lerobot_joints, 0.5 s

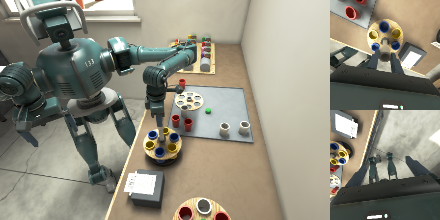R joints 122 36 -94 103 -61 98 -111, 398 -123 333, 0 0 -100, 0 -100 0, 110. L joints 97 53 -82 109 99 -102 -58, 424 226 233, -1 0 -100, 90 -43 -1, 31. Torso joints 357. Base. Camera 905 37 777, -66 30 -69, 46 88 -6
{"right_j1.pos": 122.2, "right_j2.pos": 35.5, "right_j3.pos": -94.5, "right_j4.pos": 103.3, "right_j5.pos": -61.2, "right_j6.pos": 97.8, "right_j7.pos": -111.2, "right_grip.pos": 100, "left_j1.pos": 96.6, "left_j2.pos": 52.6, "left_j3.pos": -81.6, "left_j4.pos": 109.1, "left_j5.pos": 98.8, "left_j6.pos": -101.9, "left_j7.pos": -57.9, "left_grip.pos": 28, "t1.pos": 356.6, "forward.pos": 0.0, "left.pos": 0.0, "turn_left.pos": 0.0}

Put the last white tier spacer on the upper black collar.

{"right_j1.pos": 122.2, "right_j2.pos": 35.5, "right_j3.pos": -94.5, "right_j4.pos": 103.3, "right_j5.pos": -61.2, "right_j6.pos": 97.8, "right_j7.pos": -111.2, "right_grip.pos": 100, "left_j1.pos": 95.1, "left_j2.pos": 52.9, "left_j3.pos": -82.1, "left_j4.pos": 109.8, "left_j5.pos": 97.4, "left_j6.pos": -100.5, "left_j7.pos": -57.8, "left_grip.pos": 18, "t1.pos": 356.5, "forward.pos": 0.0, "left.pos": -0.1, "turn_left.pos": 0.0}
